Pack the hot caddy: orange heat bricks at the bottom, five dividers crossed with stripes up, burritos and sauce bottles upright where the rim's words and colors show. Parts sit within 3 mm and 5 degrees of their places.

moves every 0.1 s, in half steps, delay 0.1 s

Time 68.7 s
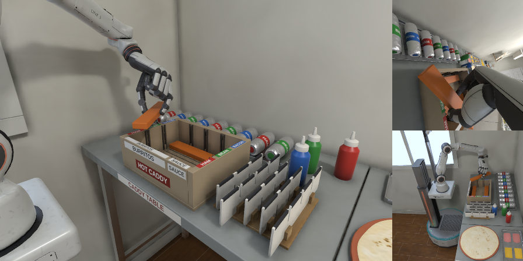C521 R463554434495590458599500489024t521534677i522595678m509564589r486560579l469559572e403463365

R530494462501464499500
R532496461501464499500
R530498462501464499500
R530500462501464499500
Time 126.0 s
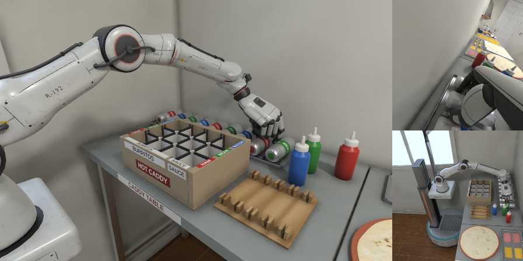C521 R567589449518596521574501433026t521534677i521600678m509561591r486558581l469559574e452504387

R494462491
R489436486
R481422480m500501499r499502499
R475420474
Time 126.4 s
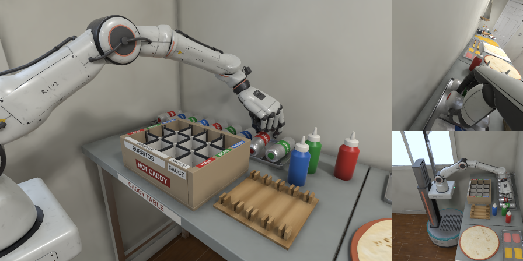C521 R566580447519596521574501433026t521534676i521600678m509563590r486560580l469559572e450500386

R474418470
R472418468
R474414470
R468412470499504501500
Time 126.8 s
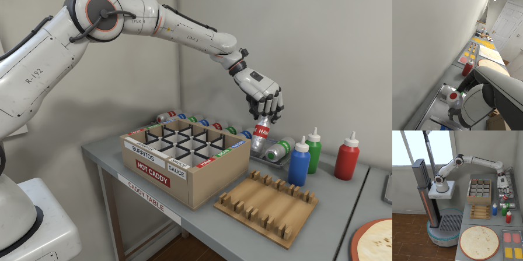C521 R560563441519596522574501433026t521535676i521600678m509564589r485561580l469560572e444487379

R457410467500512500500
R441414462501518499500
R427426456501526499500
R417440455501532499500
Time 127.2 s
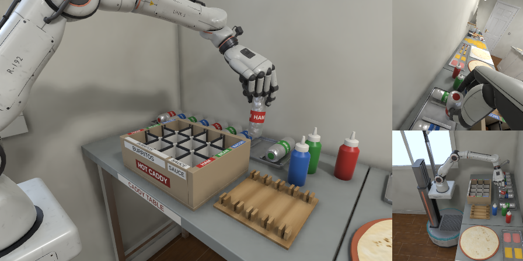C521 R551545433522595521567501426026t521535676i521600678m509564589r485561580l469560572e435477373

R412454455500536497500
R409462455500538497500
R407470453500540500500
R407474450500538500500
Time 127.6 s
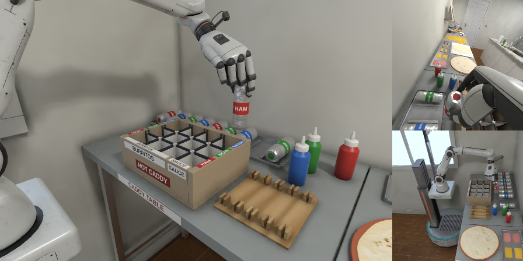C521 R532535424530594516545501411026t521535676i521600678m509564589r485561580l469560572e423468367

R408482448499536499500
R403486443499534499500
R403490440499532499500
R406494438499530499500
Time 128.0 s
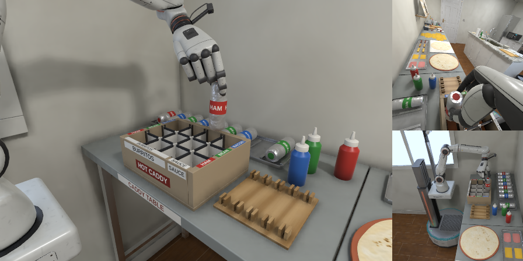C521 R512532412536593508521501402026t521535676i521600678m509564589r485561580l469560572e413463359

R409498435500526500500
R412500435499524501500
R412502432497522500500
R420506438497518500500
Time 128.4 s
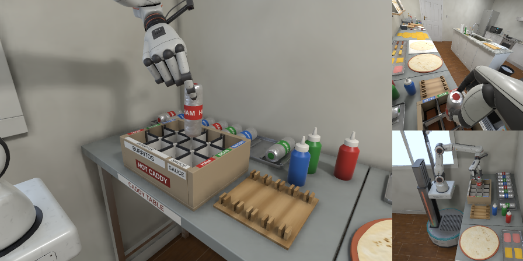C521 R493531398539592502502501400026t521535676i521600678m509564589r485561580l469560572e403459348

R437510449499514501500
R460512467497510503500
R482508484497506503500
hold
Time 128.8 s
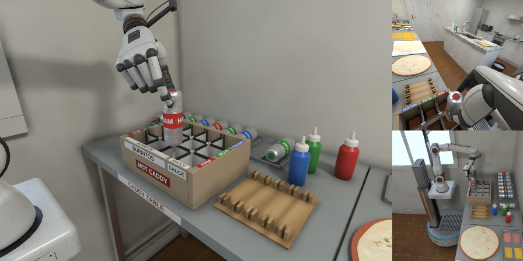C521 R481534388540592498494501400026t521535676i521600678m509564589r485561580l469560572e396457339

hold
hold
hold
hold
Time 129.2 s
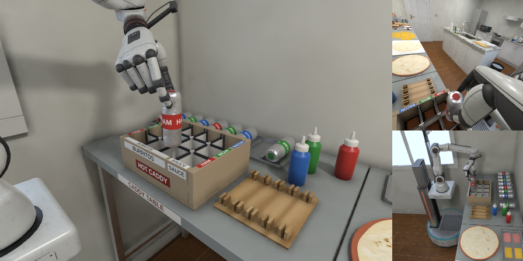C521 R481534389539592498493500400026t521535676i521600678m509564589r485561580l469560572e396457339

hold
hold
R500522500
R501548501
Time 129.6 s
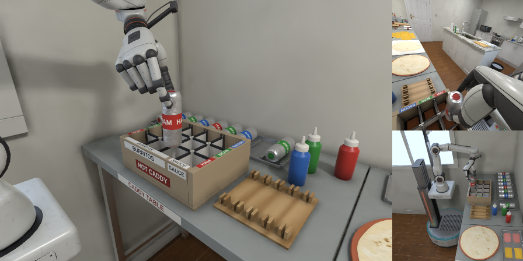C521 R481534389539592498493500400026t521535676i521600678m509564589r485561580l469560572e396457340

R503572500
R500580500
R499574499
R497560497t500508498i501491498
